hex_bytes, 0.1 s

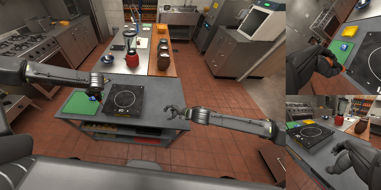R 151 548 275, -52 85 -8, -15 -1 99, 44, tips 12 11 104, 20 67 105, 5 68 105, -8 34 55, -18 33 50. L -281 470 365, 1 100 0, 85 -1 -52, 24, tips 13 -20 104, 20 -54 105, 5 -58 104, -9 -36 47, -18 -35 43. Base. Head 6 51. Camera 721, 0 78 62, 100 0 0

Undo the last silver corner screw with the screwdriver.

8008008008008008007348008008008008008008008008008008008008008008008048018077FB8137FAE2C800800800800800800800800800800800800800800800800800800800800
